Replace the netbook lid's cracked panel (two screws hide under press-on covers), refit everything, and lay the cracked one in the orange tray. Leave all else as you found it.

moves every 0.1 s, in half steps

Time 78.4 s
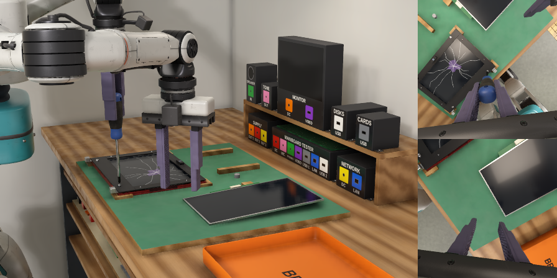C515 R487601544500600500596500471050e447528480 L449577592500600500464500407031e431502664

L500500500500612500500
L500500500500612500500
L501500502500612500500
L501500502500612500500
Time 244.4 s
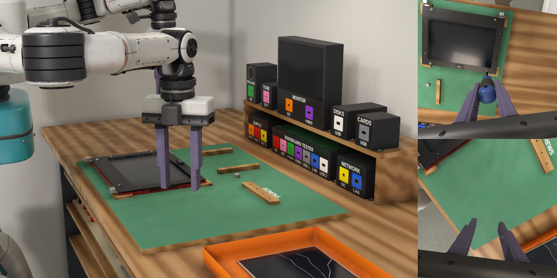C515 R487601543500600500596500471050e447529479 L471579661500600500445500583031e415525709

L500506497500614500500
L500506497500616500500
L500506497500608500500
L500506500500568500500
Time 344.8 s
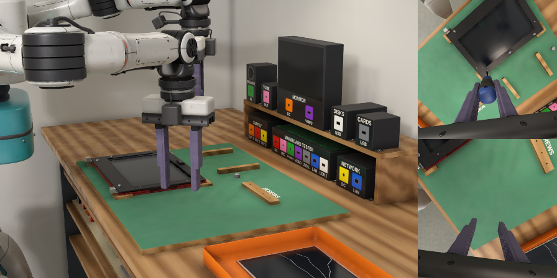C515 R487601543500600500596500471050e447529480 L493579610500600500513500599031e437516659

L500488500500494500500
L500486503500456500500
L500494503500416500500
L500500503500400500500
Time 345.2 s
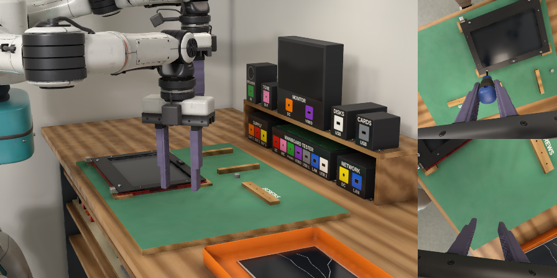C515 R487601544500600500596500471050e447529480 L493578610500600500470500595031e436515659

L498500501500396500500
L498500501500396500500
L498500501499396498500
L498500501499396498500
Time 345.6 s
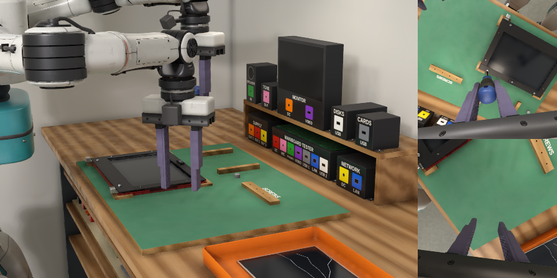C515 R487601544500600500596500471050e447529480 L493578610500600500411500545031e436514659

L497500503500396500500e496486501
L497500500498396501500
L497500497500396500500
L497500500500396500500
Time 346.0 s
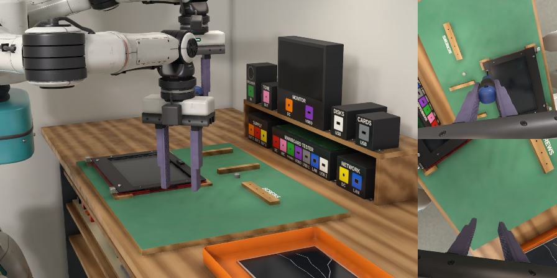C515 R487601544500600500596500471050e447529480 L492578610500600500406500467031e435511659

L496500498500396500500
L499500498500396500500
L500500497500396500500
L500500497500396500500
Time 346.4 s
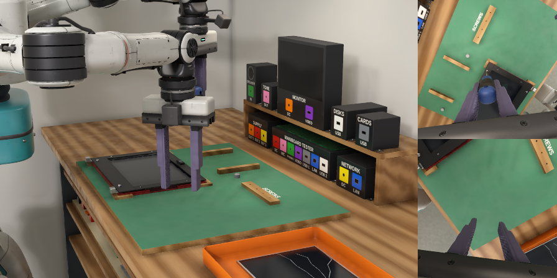C515 R487601543500600500596500471050e447529480 L492578610500600500458500409031e435510659

L499500498500404500500e495482491
L499508498500440500500
L499512498500488500500
L500510500500544500500
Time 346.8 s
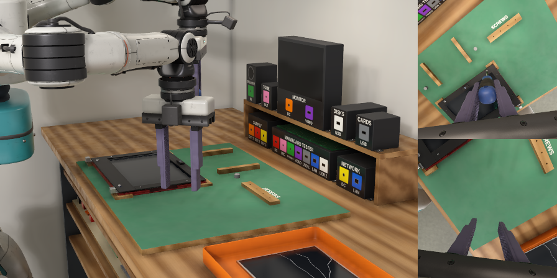C515 R487601544500600500596500471050e447529480 L492579610500600500486500401031e434508658

L500506503500588500500
L501506504500606500500
L503506503500608500500
L503506503500610500500
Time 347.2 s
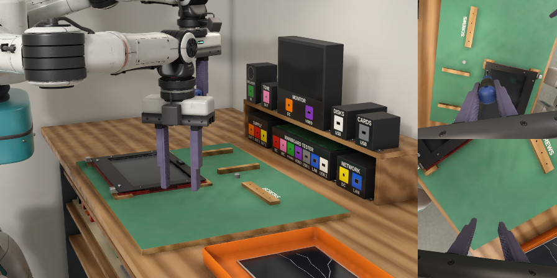C515 R487601544500600500596500471050e447529480 L492579610500600500421500439031e435510659

L503506503500610500500
L504506502500610500500
L504506502500610500500
L503506500500610500500
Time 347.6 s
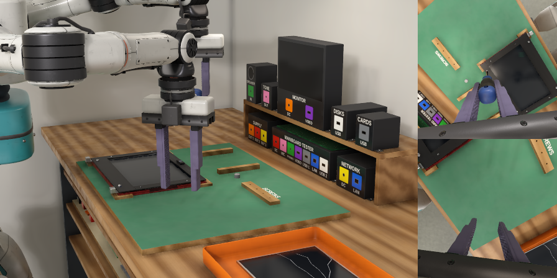C515 R487601543500600500596500471050e447529480 L492579610500600500402500518031e436513660

L503506500500610500500
L504506499500612500500
L504506499500612500500
L503506497500612500500
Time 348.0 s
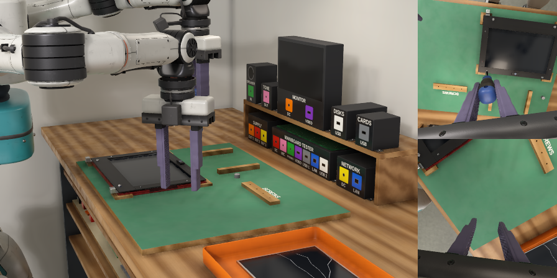C515 R487601543500600500596500471050e447529480 L493579610500600500447500585031e436516660

L502506499500604500500
L502506499500566500500
hold
hold
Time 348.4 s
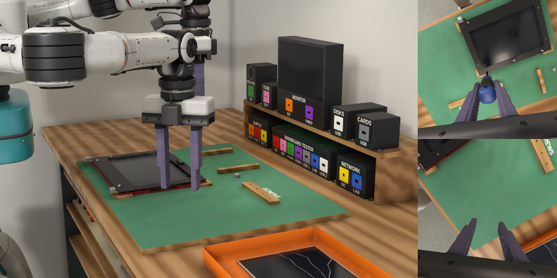C515 R487601543500600500596500471050e447529480 L493579610500600500482500598031e437517659

L500504500500504500500
hold
R498498507503498500496 L500504500500502500500
R490482540519484497500 L500496500500492500500
R482466577536470492500 L500486500500482500500
R475458593544466493500 L500476500500486500500
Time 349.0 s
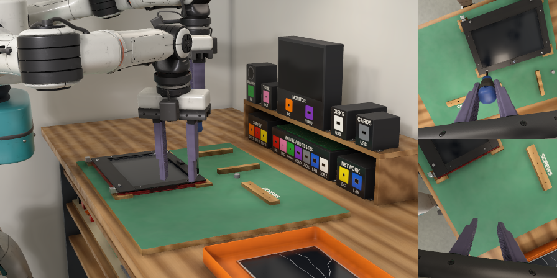C515 R485597552502599514598500482046e445530478 L493578610500600500475500597031e437516659

R471458594547464496500 L494476500500490503500
R471456594547464499500 L476490503496464514500e497492503
R470454593545464503500 L456502504493434525500
R468454591545464506500 L446508505487422530500
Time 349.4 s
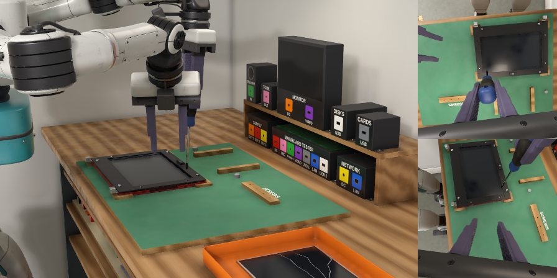C515 R478588573495588547599500510046e444531477 L488576610491599496449498586031e436515660

R468454591545464509500e521500518 L446508499482420529500
R467452590545464511500 L449508497478420527500
R468454581540468513500 L452506497473420524500
R480472550525480510500 L455506497470420518500e458520622
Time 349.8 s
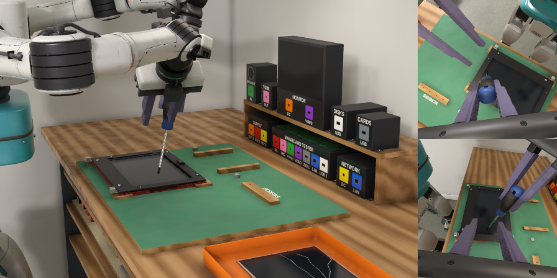C515 R471577593473568568593500536046e451532482 L477578610481594470409495541031e433520680

L458504497469420514500e442516622
R497500500503500500500 L460504497467420511500e427516620
L465506499466420506500e416514611
L470504502467422499500e408510599
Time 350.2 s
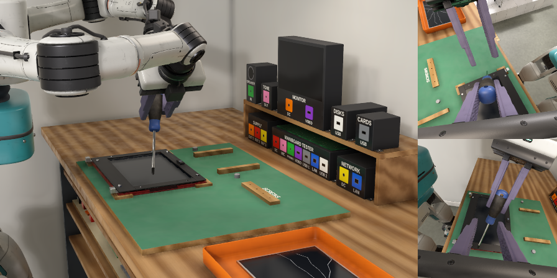C515 R470576595470564571592500539046e451533483 L468579610503582442402490482031e417523706

L471502504471428494500e414486572
L477498501478454496500e442478540
hold
L500500497498498501500
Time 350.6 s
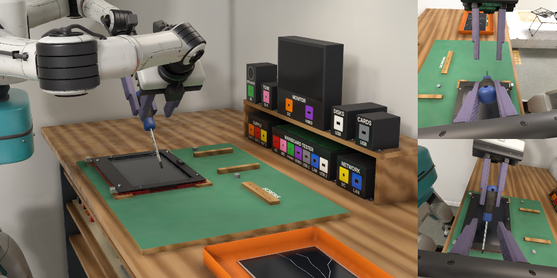C515 R470576595470564571592500539046e451533483 L464579610527571435414488450031e405520717

hold
hold
hold
hold
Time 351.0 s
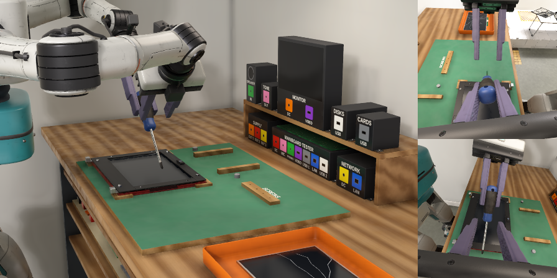C515 R470576595470564571592500539046e451533483 L464579610527571435414488450031e405520716

R492518518
R483534536499500498500
R482538540
R485532537
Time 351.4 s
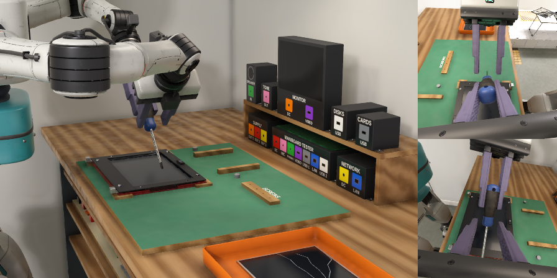C515 R467583602470565570592500539046e455534486 L464579610527571436414488450031e405520716

R487524527
R492518518
R497508508500500500500
hold
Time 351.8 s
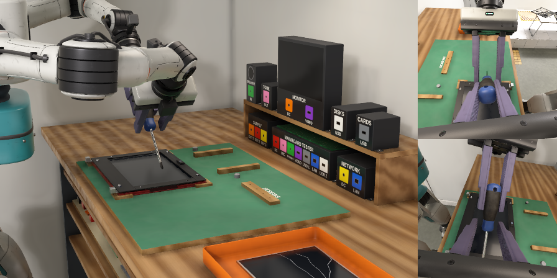C515 R466586605470565570592500539046e457535489 L464579610527571435414488450031e405520716

R500500500
R500500500500500500460
R500500500500500500460
R500500500500500500460
R500500500500500500460
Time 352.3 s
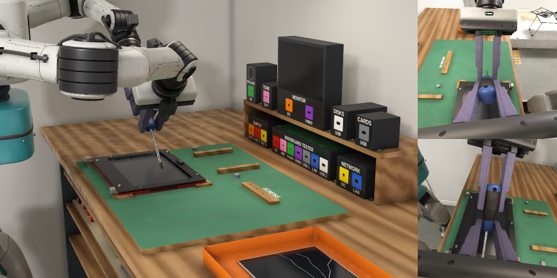C515 R466586605470565570592500539027e457535489 L464579610527571435414488450031e405520716

R500500500500500500473
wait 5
L500500500500500500523
hold
hold
hold
hold
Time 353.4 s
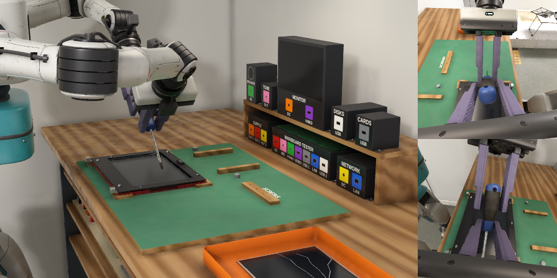C515 R466586605470565570592500539026e457535489 L464579610527571435414488450054e405520716

hold
L495490510
L488472526
L482454543
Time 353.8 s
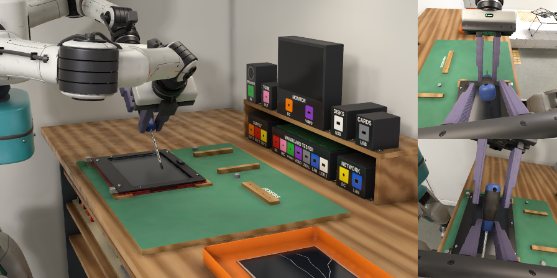C515 R466586605470565570592500539026e457535489 L463576613527571436414488450054e402520718

L477444549
L487466564505488503482
L503510585516468510500
R509510519492500497500 L515542599523454514500e466470506
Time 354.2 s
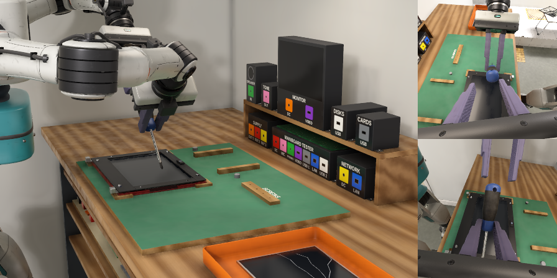C515 R466586605470565570592500539026e457535489 L460570628532576443421488440054e390517724

R521530551479500492500 L517550605524448519500
R530542574471502488500 L516548606523448520500
R534546579468502485500 L514548607518448521500
R536544578468502485500 L510546606517448522500
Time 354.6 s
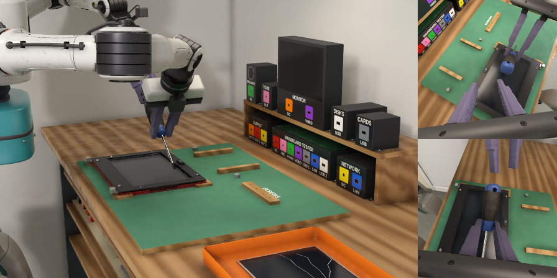C515 R472594619476580555592501539026e470531510 L464581651537588470452491413036e387514724

R536544578468502485500 L509546604517448525500
R535544576468502485500 L509546601515448527500e519492491
R535542576470502484500 L507546600511450528500e521492490
R536542575470502484500 L505544600508450527500e522500492
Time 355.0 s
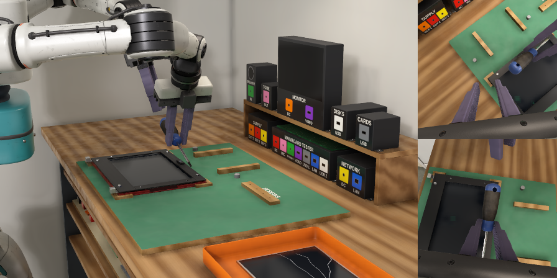C515 R480604636485593534592501538026e475527541 L466591674525597493492495400036e390513723

R537542576468502485500 L505544597505448527500e525506492
R531544566473502487500 L504544595501448528500
R520546547481502490500 L504542595498450528500
R512540526491502492500 L504532571500462521500
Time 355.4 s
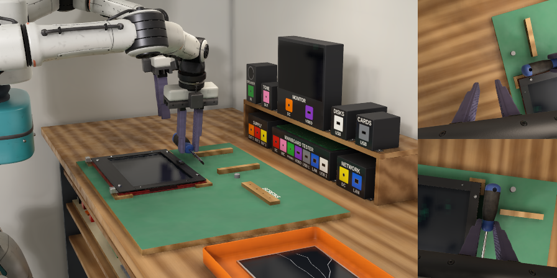C515 R486614650493599514593501537026e469531571 L467601696504600499532498405036e396516721

R506530510 L502514530501482510500
R503518500500500500511 L500502506
hold
hold
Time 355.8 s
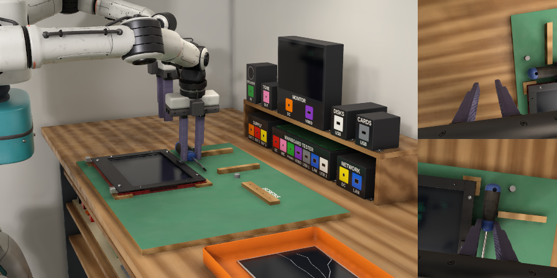C515 R487619652495599513593500537026e467534574 L467603700499600500540500408036e398517720

hold
hold
hold
hold
hold
